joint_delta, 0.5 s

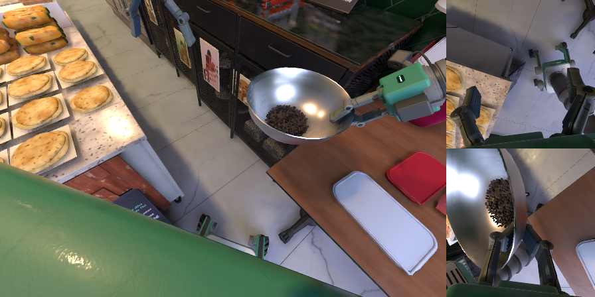R joints 135 42 40 120 -32 -34 34, 425 -140 948, 0 61 -79, 0 -79 -61, 3. L joints 152 33 35 107 -45 -71 41, 456 278 1037, 0 0 -100, 0 -100 0, 116. Torso joints 230. Base. Head 18 57. Camera 109 22 1220, 51 17 -84, 31 -95 0

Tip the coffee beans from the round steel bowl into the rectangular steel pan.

R492503509500505506493497 B500500500
